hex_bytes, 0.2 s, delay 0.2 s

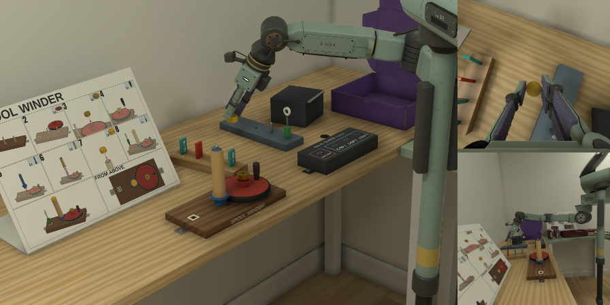R -26 705 1880, -46 86 21, 40 -1 92, 28. Base. Camera 796, -2 40 92, 100 5 0

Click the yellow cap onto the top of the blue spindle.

7D15C571986C80D770D89800800800
